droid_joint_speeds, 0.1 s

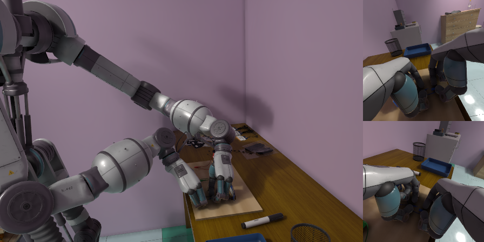R joints 26 20 -50 101 -11 -97 126, 589 -73 8, 32 21 -92, 33 -94 -10, 0, tips 24 44 133, 27 73 135, 9 54 92. L joints 54 20 -67 66 94 -57 -41, 631 -66 8, -33 -16 -93, -31 95 -5, 1, tips 25 -42 134, 27 -73 135, 9 -55 93. Torso joints 564. Base. Camera 606 -849 535, -8 96 -28, 99 6 -8

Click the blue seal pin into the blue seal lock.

[0.00, -0.01, 0.00, -0.03, -0.01, 0.02, 0.00, 1.00, 0.000, 0.000, 0.000, 0.002, -0.012, -0.005, 0.000, 0.000, 0.000, 0.00, 0.00, 0.00, 0.00, 0.00, 0.00, 0.00, 0.98, 0.018, -0.033, -0.012, 0.000, 0.021, 0.000, 0.000, 0.000, 0.000, -0.001, 0.000, 0.000, 0.00]
